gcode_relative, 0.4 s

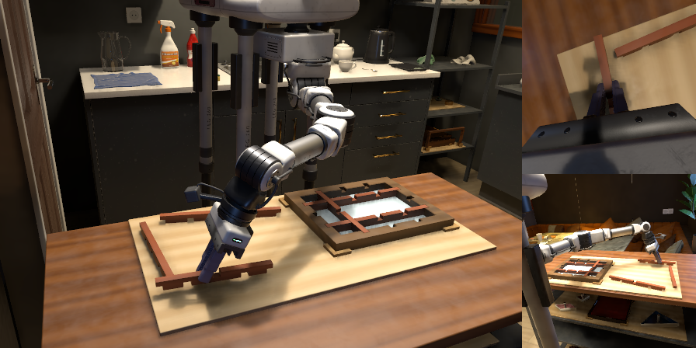R 677 -604 43, -13 -43 -89, -95 30 0, 13. Base. Camera 1288 -921 544, -74 53 -40, 57 82 3

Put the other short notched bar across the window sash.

G91 G1 X0.3 Y42.5 Z33.2 A0.0 B-0.1 C7.5 S0.2
